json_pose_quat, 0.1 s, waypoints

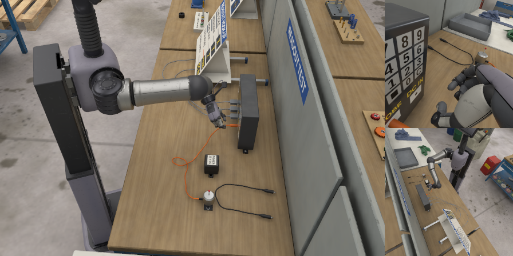R 519 -112 106, 54 -22 -82, -38 -92 0, 14, tips 14 21 91, 14 58 92, 5 37 62, -8 34 56. Base. Camera 49 -1067 1135, 22 67 -71, 95 -32 0
{"arm": {"position": [0.519, -0.112, 0.106], "rotation": [0.057, 0.934, -0.185, 0.299], "gripper": 0.014, "thumb": [0.014, 0.021, 0.091], "index": [0.014, 0.058, 0.092], "middle": [0.005, 0.037, 0.062], "ring": [-0.008, 0.034, 0.056]}, "base": [0.000, 0.000, 0.000]}

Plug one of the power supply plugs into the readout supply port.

{"arm": {"position": [0.492, -0.192, 0.122], "rotation": [0.058, 0.934, -0.188, 0.297], "index": [0.015, 0.057, 0.092], "middle": [0.005, 0.037, 0.063]}, "base": [0.000, -0.001, 0.000]}
